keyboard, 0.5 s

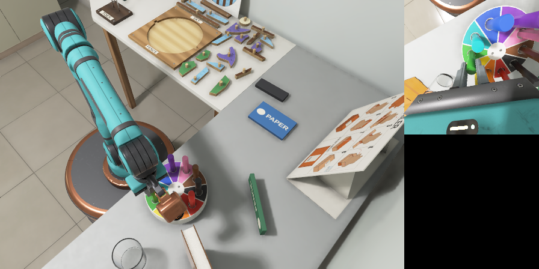R -167 901 375, 0 100 0, 80 0 60, 20. Base. Camera 1027, -1 84 54, 100 1 0

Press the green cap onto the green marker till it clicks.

> r10 s1 z24
